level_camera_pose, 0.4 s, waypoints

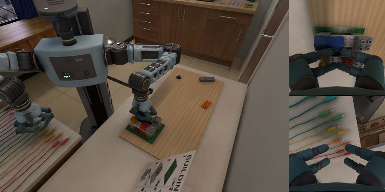R -459 565 400, 0 100 0, 79 0 62, 32, tips 19 -24 109, 19 24 109, -19 24 109, -19 -24 109. L -16 615 485, 5 100 -3, 84 -6 -53, 14, tips 19 15 109, 19 -16 108, -19 -6 108, -19 7 108. Base. Camera 1451, -1 69 72, 100 2 0
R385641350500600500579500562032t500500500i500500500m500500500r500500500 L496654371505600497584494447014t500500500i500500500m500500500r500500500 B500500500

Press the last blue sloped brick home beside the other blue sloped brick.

L496653371505600497584495447000t500497499i500503500m500502499r500498498
